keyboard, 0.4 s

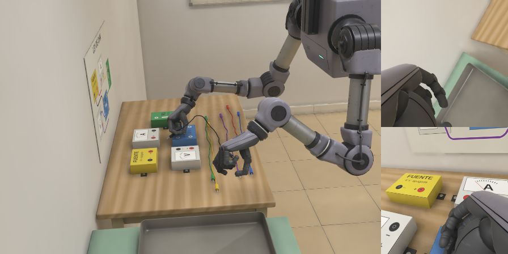R -92 870 1777, 17 77 -62, -99 15 -8, 0, tips 12 49 106, 21 43 105, 5 44 65, -12 42 58, -28 39 53. L 73 711 1174, -15 90 -41, 99 12 -10, 10, tips 16 -29 108, 22 -64 110, 5 -44 74, -11 -40 66, -27 -38 60. Base. Camera 918, -2 42 91, 100 6 0

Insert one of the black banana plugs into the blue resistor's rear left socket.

R> a1 r3 w1 z6 thumb 1 -6 0 index 0 8 1 middle 0 0 5 ring 0 -2 5 little -1 -1 4
